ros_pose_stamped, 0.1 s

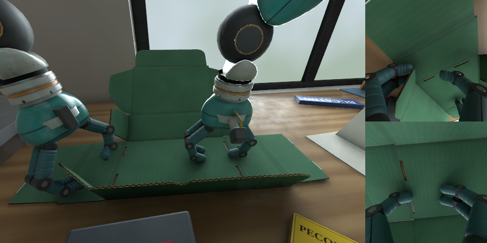R 462 -118 3, 9 4 -100, 6 100 4, 47, tips 0 -32 129, 12 33 131, -12 32 130. L 436 122 19, -1 -23 -97, 83 -54 12, 48, tips 0 33 129, 12 -32 131, -12 -33 131. Base. Head -7 29. Camera 196 -11 247, 87 -11 -49, -13 -99 0
right_pose: {position: {x: 0.4619, y: -0.1182, z: 0.0032}, orientation: {x: 0.032, y: 0.998, z: 0.019, w: 0.044}}
right_gripper: {position: 0.0469}
right_thumb: {thumb_x: 0.0000, thumb_y: -0.0316, thumb_z: 0.1292}
right_index: {index_x: 0.0115, index_y: 0.0333, index_z: 0.1309}
right_middle: {middle_x: -0.0115, middle_y: 0.0316, middle_z: 0.1302}
left_pose: {position: {x: 0.4355, y: 0.1225, z: 0.0187}, orientation: {x: 0.877, y: 0.467, z: -0.060, w: 0.100}}
left_gripper: {position: 0.0484}
left_thumb: {thumb_x: 0.0000, thumb_y: 0.0328, thumb_z: 0.1295}
left_index: {index_x: 0.0115, index_y: -0.0320, index_z: 0.1308}
left_middle: {middle_x: -0.0115, middle_y: -0.0333, middle_z: 0.1308}
base: {forward: 0.0000, left: 0.0000, turn_left: 0.000}
head: {pan: -0.125, tilt: 0.513}

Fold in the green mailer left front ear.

right_pose: {position: {x: 0.4612, y: -0.1199, z: -0.0077}, orientation: {x: 0.032, y: 0.998, z: 0.014, w: 0.044}}
right_gripper: {position: 0.0510}
right_thumb: {thumb_x: 0.0000, thumb_y: -0.0345, thumb_z: 0.1317}
right_index: {index_x: 0.0115, index_y: 0.0367, index_z: 0.1348}
left_pose: {position: {x: 0.4485, y: 0.0991, z: 0.0297}, orientation: {x: 0.932, y: 0.337, z: -0.052, w: 0.125}}
left_gripper: {position: 0.0475}
left_thumb: {thumb_x: 0.0000, thumb_y: 0.0326, thumb_z: 0.1303}
left_index: {index_x: 0.0115, index_y: -0.0315, index_z: 0.1309}
left_middle: {middle_x: -0.0115, middle_y: -0.0313, middle_z: 0.1308}
base: {forward: 0.0001, left: 0.0000, turn_left: 0.000}
